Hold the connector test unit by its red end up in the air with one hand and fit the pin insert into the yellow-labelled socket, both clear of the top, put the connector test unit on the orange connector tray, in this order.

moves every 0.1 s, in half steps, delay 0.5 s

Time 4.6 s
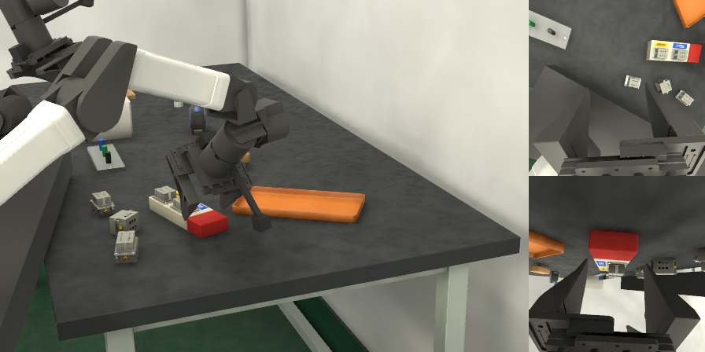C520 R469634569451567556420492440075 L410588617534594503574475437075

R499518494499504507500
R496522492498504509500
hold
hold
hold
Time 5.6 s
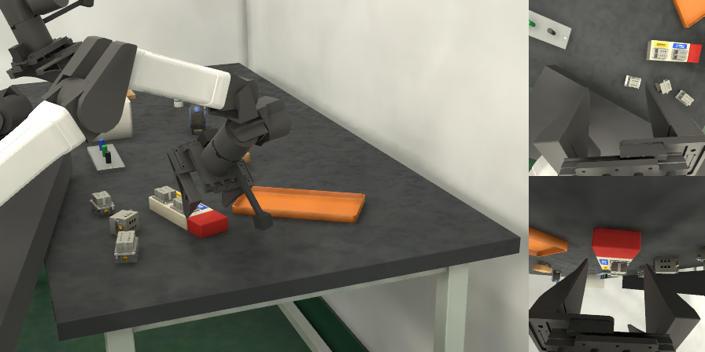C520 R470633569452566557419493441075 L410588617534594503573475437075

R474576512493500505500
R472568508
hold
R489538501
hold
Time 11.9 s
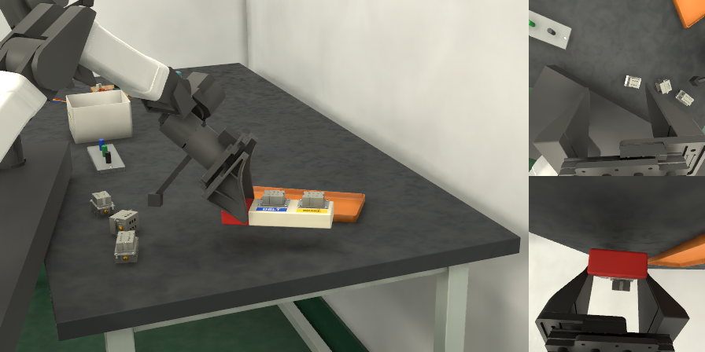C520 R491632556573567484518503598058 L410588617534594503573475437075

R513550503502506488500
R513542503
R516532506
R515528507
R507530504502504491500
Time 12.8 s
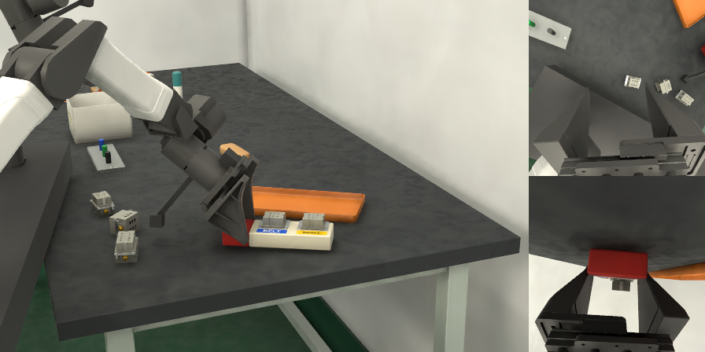C520 R490642556573567483519503598058 L410588617534594503573475437075

R500536500501502498517
hold
R498536499
hold
R483508496499502504500 L511502496493488496500
R463468501501502508500 L529502490479468491500
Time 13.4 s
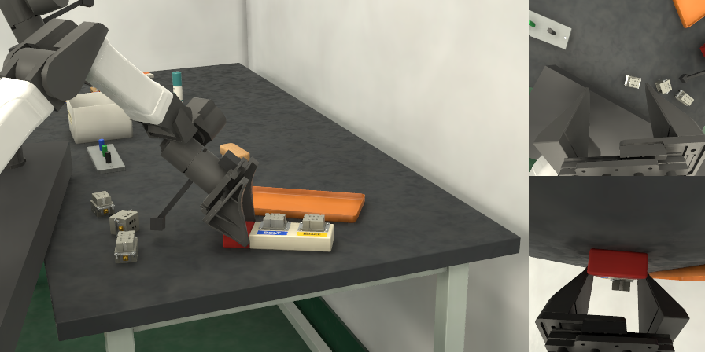C520 R491642556573566483520503598058 L410588617534594503573475437075

R438436509506502518500 L547508487466446485500
R408412523515502528500 L562514484457432483500
R386408540527502543500 L570520485453422484500
R372426554536508553500 L570526485451420488500
R357460553537514568500 L570528485451418488500
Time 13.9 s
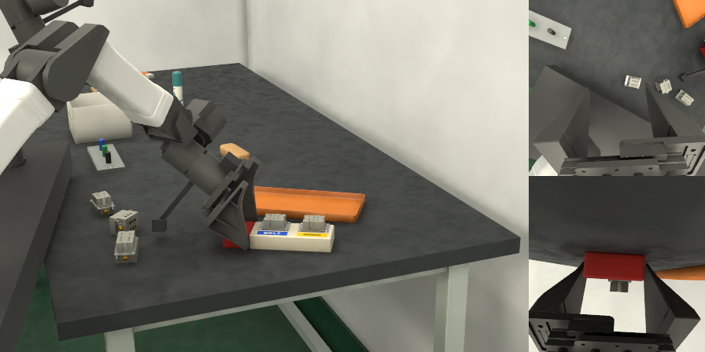C520 R491643557574566484520502598075 L410588617534594503574475437075

R341494542533522582500 L568530487449418486500
R328512529525526591500 L568534487448418488500
R323510522519532593500 L568536487448418488500
R335498524515534588500 L570536485448420488500
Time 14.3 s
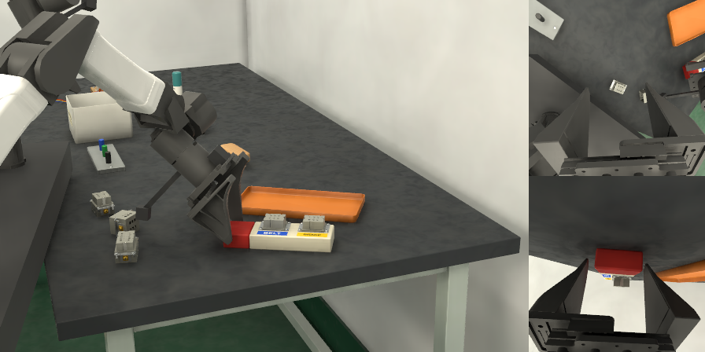C520 R484640557569571483520503598075 L415589617538593500583466456075

R347490524512534580500 L571538484446420489500
R367488519507532570500 L571540484445420488500
R389486515503530562500 L568542484444420490500
R416486511502524548500 L568544484444420490500
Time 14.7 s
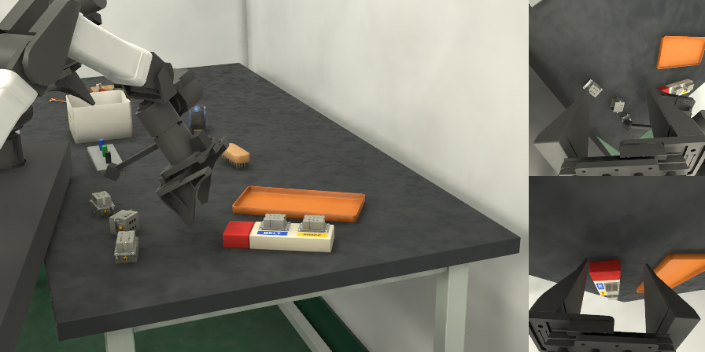C520 R468634565548588494525493597075 L424593615541591496591459495075

R440488510501520537500 L567544485444422490500
R457492508500514526500 L568546487445424491500
L564546488447426492500
L562544491450432495500
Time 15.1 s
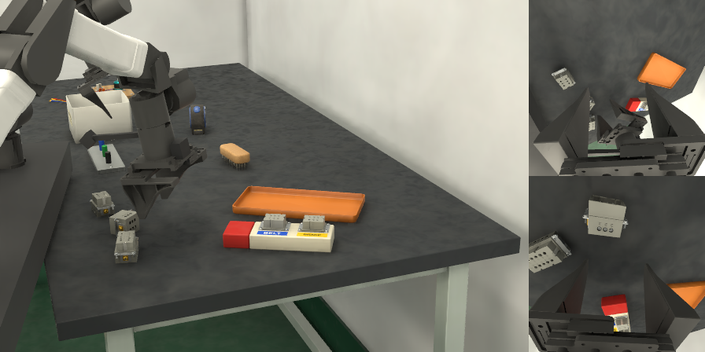C520 R448632568513599500539495592075 L432598614546589493584460536075

L555540494454438496500
L547536497459446497500
L538532498464454496500
L530528499471464497500
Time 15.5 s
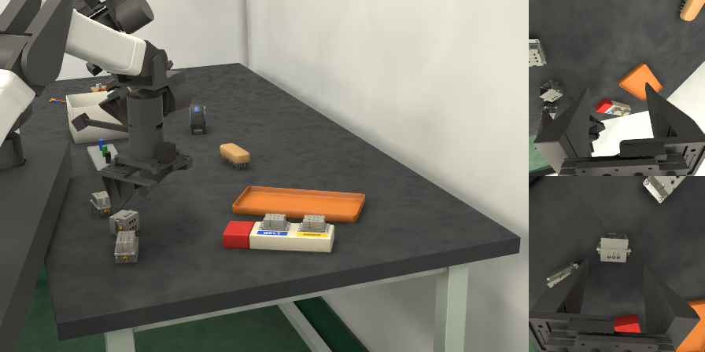C520 R437629570491600501549503587075 L441605613551585490561472574075

L521526499477472499500
L513522497484480500500
L507516498489486501500
hold
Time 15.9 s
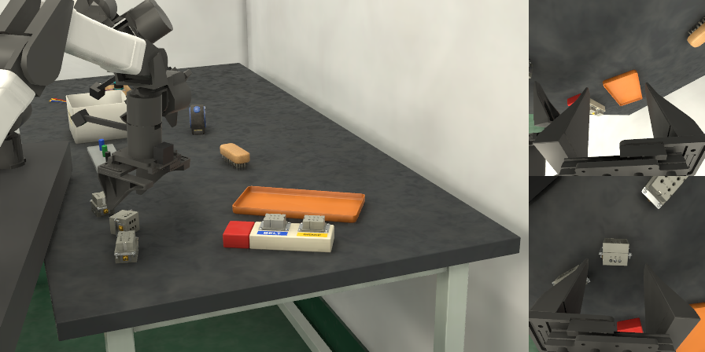C520 R435628570488599502551505586075 L449612613555583489536489593075

hold
L500512500
hold
hold
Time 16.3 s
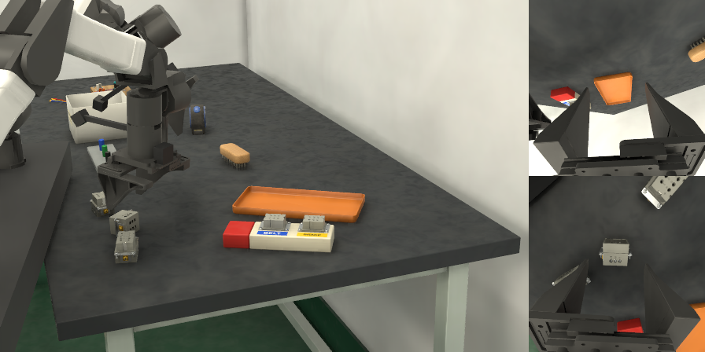C520 R435628570488599502551505586075 L452614613557582488522498597075

R492530506499494504500
R491552508502488504500
R491566508
R491574508
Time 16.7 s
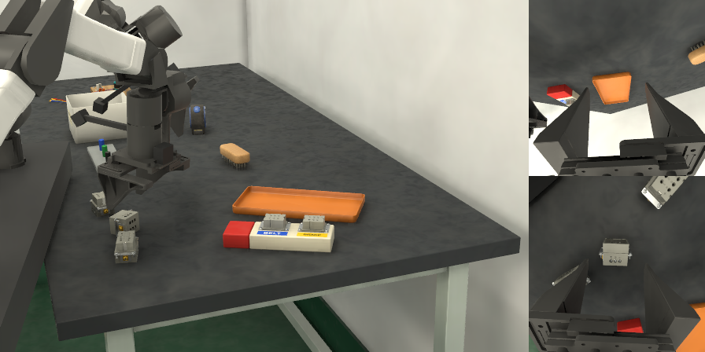C520 R435628570488599502551505586075 L453615613557581488519500598075

R489572504499494504500
R486568501
R484562497496498505500
R482556493495498506500
R482544493
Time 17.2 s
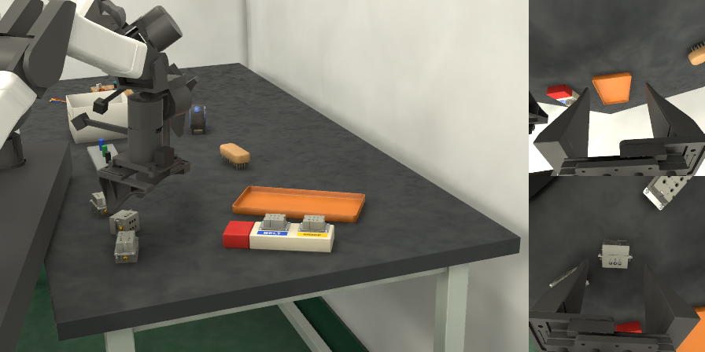C520 R435631570487599502549505587075 L453615613557581488519500598075

hold
hold
hold
R485522496497498503460
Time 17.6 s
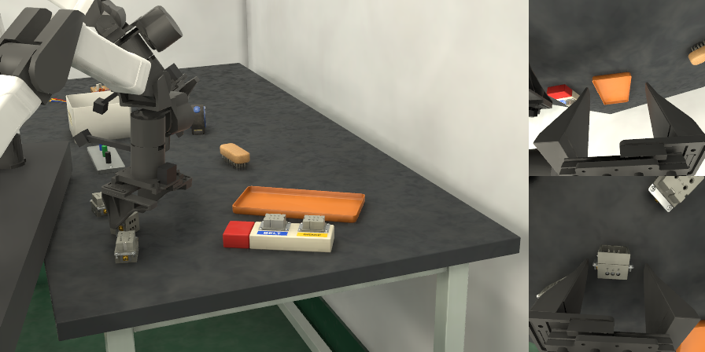C520 R435638571487599501548505588075 L453615613557581488519500598075

R487522494496498505460
R487522494496498505460
R488522495496498505490
R488522495496498505490
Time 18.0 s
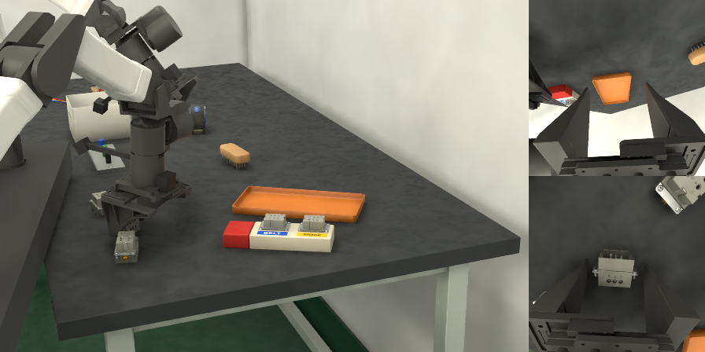C520 R435641570486599501548506588075 L453615613557581488519500598075

R488522495496498505490
hold
hold
hold
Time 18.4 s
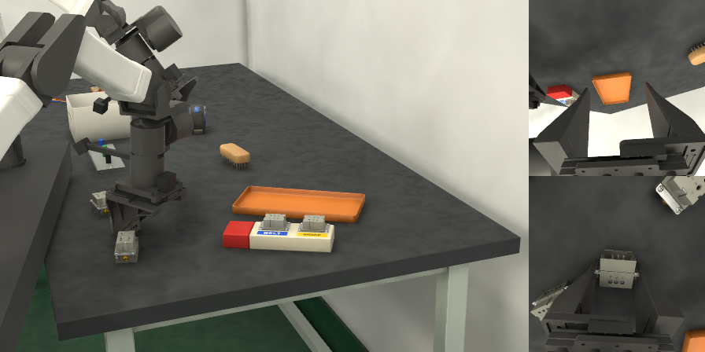C520 R435641570486599501548506588050 L453615613557581488519500598075

hold
R497478503506492502500
R508434512517484498500 L499510502
R533400522535472490500 L502508504497494500500
R558370533552462478500 L509504505500490500500
R587356530568454465500 L530502492500488500500
R609366515574448455500 L557498475500488500500
R615394487570444447500 L592494449501490498500
R613424464563442440500 L619488422
R608440452555440434500 L625492403
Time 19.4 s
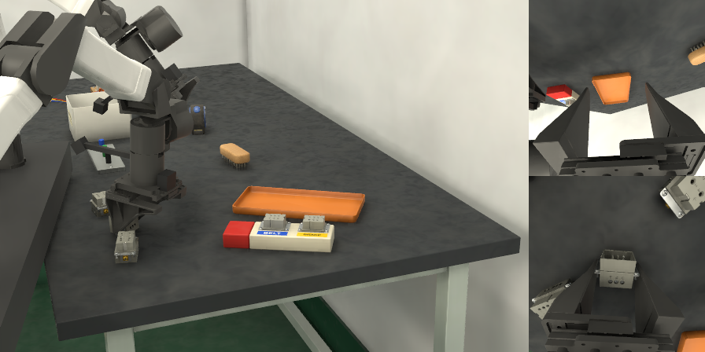C520 R435639570486599503542503591050 L453615613557581489519500598075

R603438448550440424500 L618506393
R600426448546440416500 L605520387501492496500
R600418445544442409500 L593530382
R597414443539446403500 L583536379500494497500
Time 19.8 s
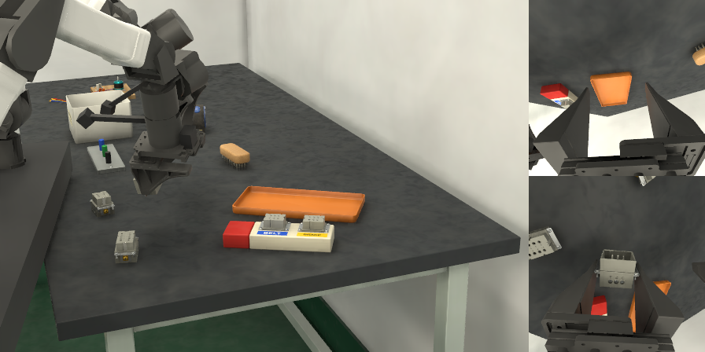C520 R447622571499596528526473593050 L457616610556583490516501599075

R592416436532450399500 L574538377
R584420430523454397500 L563540383500494497500
R575420425517458395500 L551540392500496497500
R566420420512462395500 L537538406500496497500
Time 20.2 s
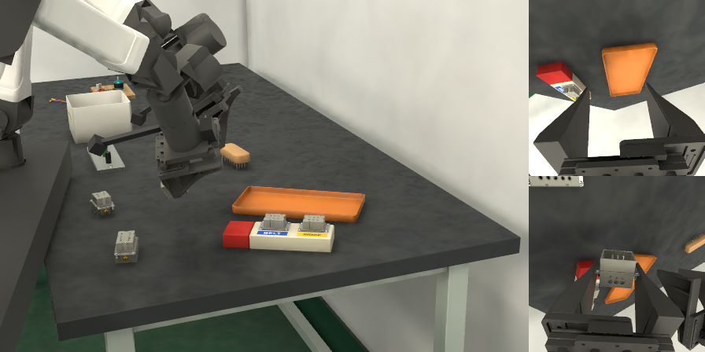C520 R462618557517586549491452587050 L476616592557581490518500598075

R556422417506468399500 L525536420
R545426421503474406500 L518530437501498498500
R534430427499478413500 L517524452
R524438440496482427500 L514518470
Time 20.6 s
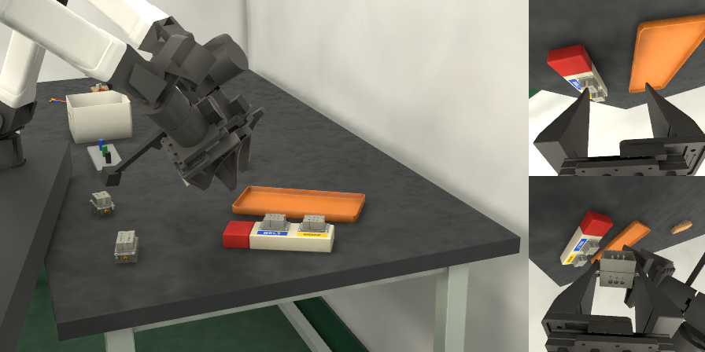C520 R473611544537569562457453577050 L485622573558581489519500598075

R517446449497486438500 L511512483
R512456461497490451500
R507466470
R503472481
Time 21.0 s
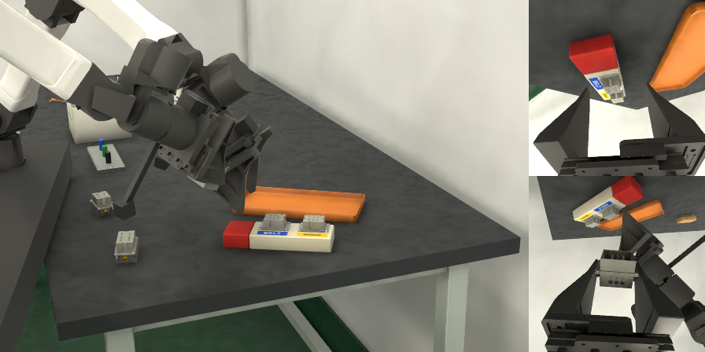C520 R478605530553551568434475571050 L488627561558581488520500598075

hold
R501476498502496486500
hold
R502482501
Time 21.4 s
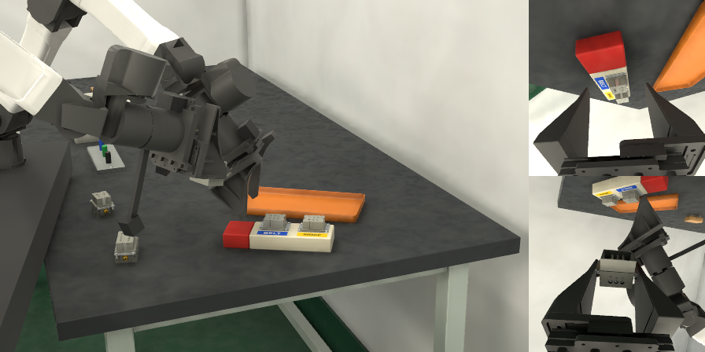C520 R480601521561539569427494568050 L489627559558581488519500598075

L504512493498498499500
L497522485490494500500
L489536475482490500500
L484550476477488502500
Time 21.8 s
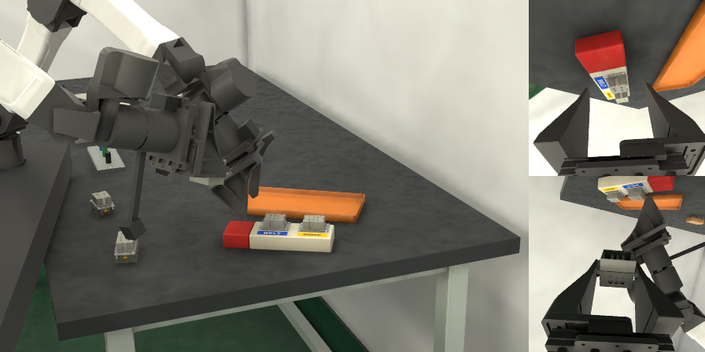C520 R480600520562537569426498568050 L489627559558580488519500598075

L477558481
L490554484
L507546485
L519546487
L522550492496500499500
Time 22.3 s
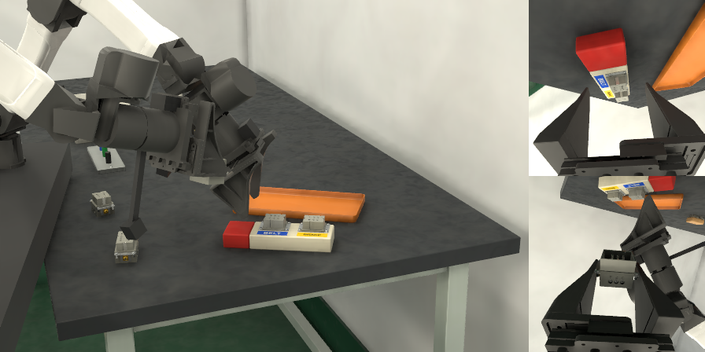C520 R480600520562537569426499567050 L490627558559579488518502598075

L519548495497500500500
L519538493
L519522493
hold
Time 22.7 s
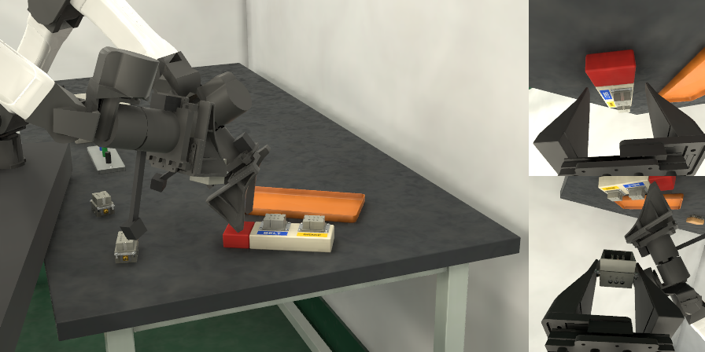C520 R480600520562537569426499567050 L487633557558580485514508599075

hold
hold
L514508496
hold
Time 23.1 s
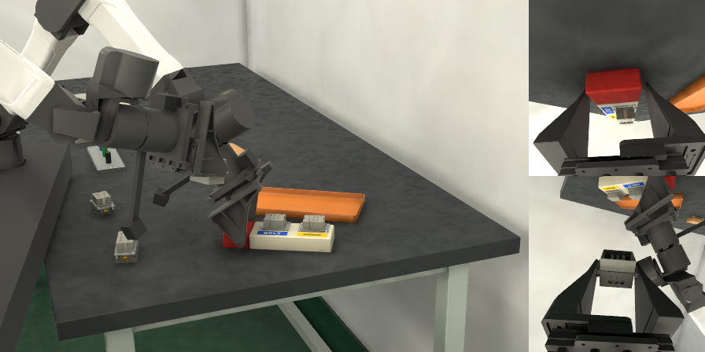C520 R480600520562537569426499567050 L488641557557581485514508599075

L511510496497500500460
L511508496497500500460
L511508496497500500460
L510508498497500500490
L510508498497500500490
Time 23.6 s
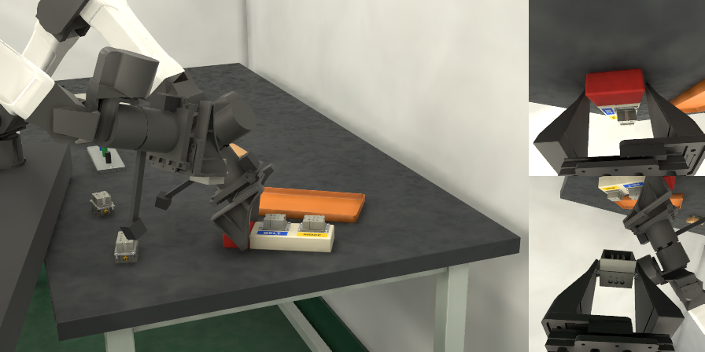C520 R480600520562537569426499567050 L489641557558580485514509599075

L510508498497500500490
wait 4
R522488518500506497500 L501468496496510502500
R542492540499512502500 L491430495496524505500
R564492576497514503500 L474400500492540506500
R579492612497512503500 L457376508488558508500
R573494631497510500500 L443370525481568505500
R561502636 L435378544473572501500
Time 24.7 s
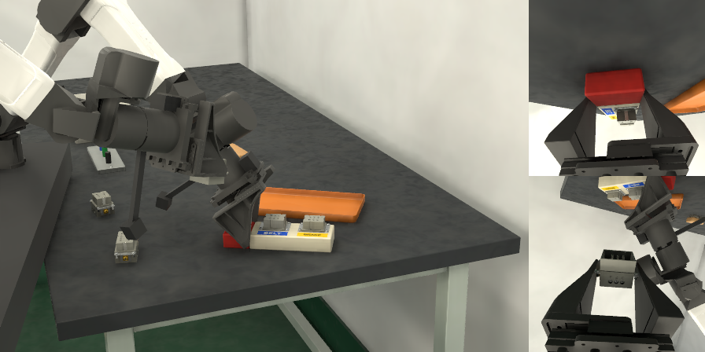C520 R480600520562537569426499567050 L489641557558580485514509599058

R545512631 L423402561472570500500
R532518621499506502500 L416430563473564501500
R524522603 L421446549474556500500
R518520588499506502500 L430450531474550497500
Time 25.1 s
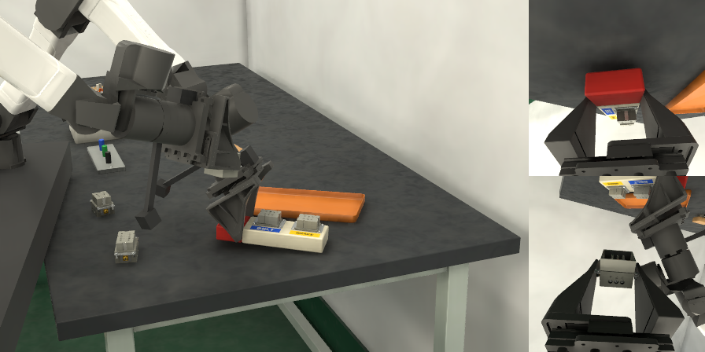C520 R486600528563538567427499569050 L486636558551583478523511597058

R512516570499504502500 L449448517476538491500
R508510553 L468448507479528488500
R507506535 L484452500483520486500
R507504519500504500500
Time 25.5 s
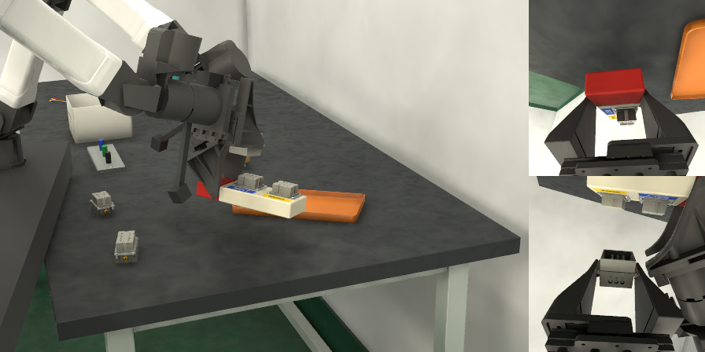C520 R493599549564538567427500569050 L477622568541581458547521586058

L501466493
hold
R506504505502502501500
R506508508508500499500
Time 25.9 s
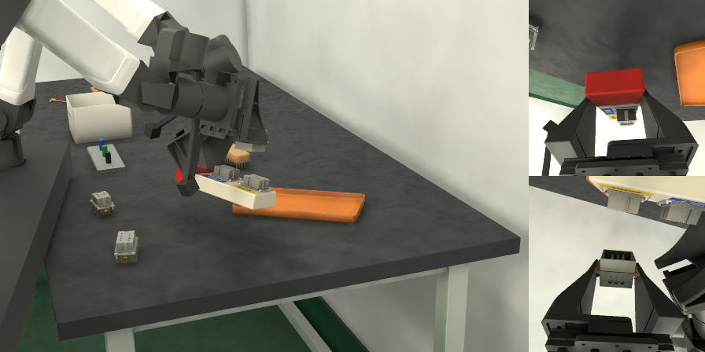C520 R494602561563538567427501568050 L468620574530579446559529575058

R509514510517498498500
R509524510520498498500
R506538508520496501500
R507550501516498503500
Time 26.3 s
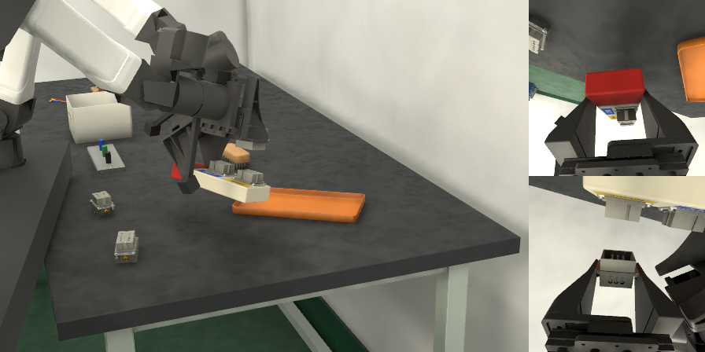C520 R495602563564538567428501569050 L467619574529577443563530572058

R507550498512498505500
R505542497510500503500
R504534498
R503524500
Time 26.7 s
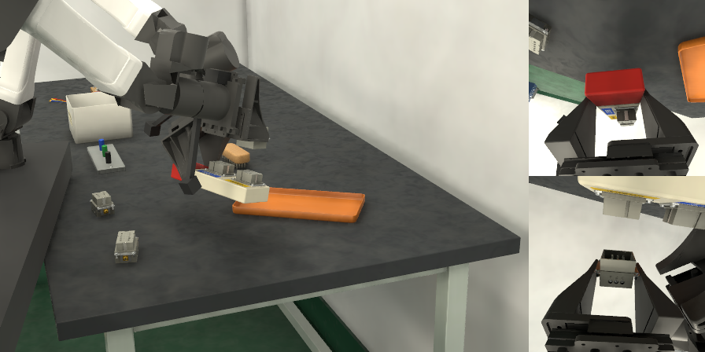C520 R495601564564536568428499569050 L467619574529577443563530572058

hold
hold
R502510501504500501500
hold
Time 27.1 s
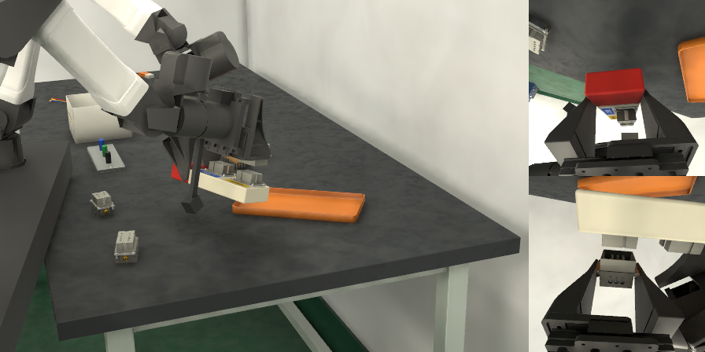C520 R496609563563534570427494569050 L467619574529577443563530572058

hold
R494526495498500509500 L509474502496502489500
R488538490496500515500 L512476507500500490500
hold
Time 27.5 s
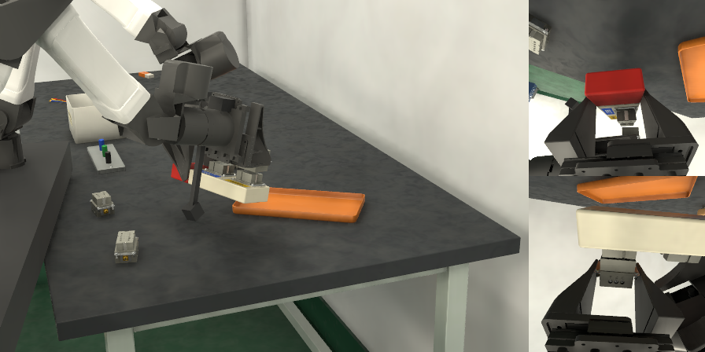C520 R496611563563533570427493568050 L467619574529577443563530572058

L511476506
R492532491495500509500
hold
hold
L512476505499500489500
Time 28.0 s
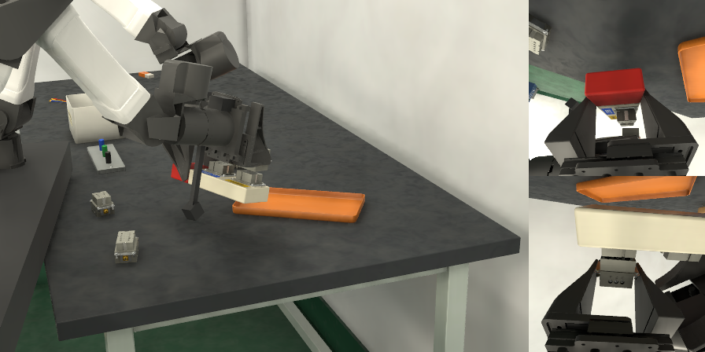C520 R496611563563533570428492568050 L467619574529577443563530572058

L513476506
hold
L512474505
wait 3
L510474503496496492500
L509474502495494493500
hold
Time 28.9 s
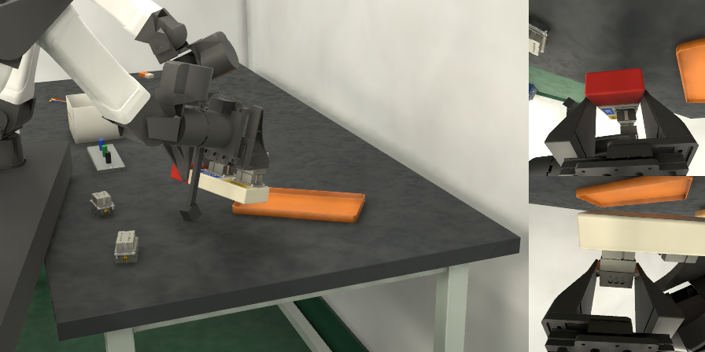C520 R495612563562535570428491569050 L467619575529577444563529572058

hold
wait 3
R491534490494500511500
R487540487493500515500
hold
